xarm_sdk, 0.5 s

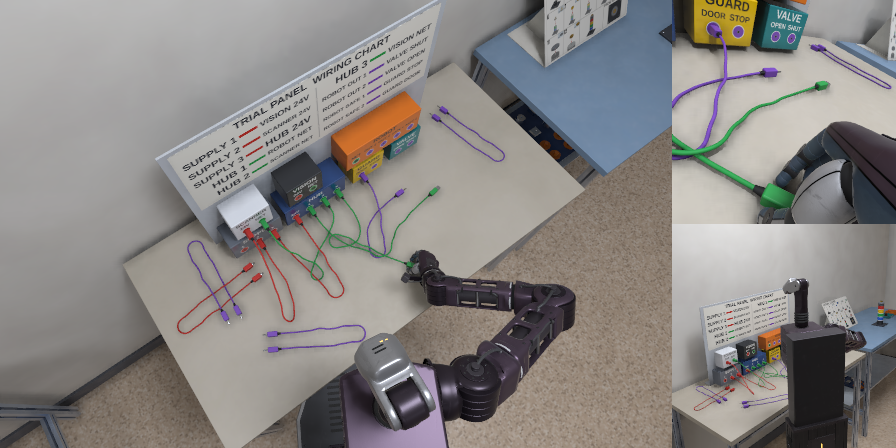R 434 -161 13, 17 34 -92, 90 -43 0, 11, tips 13 24 105, 13 58 106, 5 36 62, -8 34 55, -18 33 50. Base. Camera 43 86 1322, 38 -3 -92, -10 -100 -1
arm.set_servo_cartesian([434.3, -160.8, 12.9, 179.9, -22.4, 64.4])
arm.set_gripper_position(114)
arm.move_thumb(13.2, 23.6, 104.8)
arm.move_index(13.0, 57.7, 105.8)
arm.move_middle(5.3, 36.2, 62.4)
arm.move_ring(-8.2, 34.2, 55.4)
arm.move_little(-17.9, 32.6, 50.1)
base.move(0.0, 0.0, 0.0)

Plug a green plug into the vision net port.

arm.set_servo_cartesian([434.4, -161.0, 12.8, 179.9, -22.4, 64.4])
arm.set_gripper_position(0)
arm.move_thumb(12.4, 31.7, 104.9)
arm.move_index(13.5, 47.9, 105.7)
arm.move_middle(5.3, 36.4, 61.9)
arm.move_ring(-8.2, 34.2, 54.9)
arm.move_little(-17.2, 32.6, 49.5)
base.move(0.1, 0.2, 0.0)
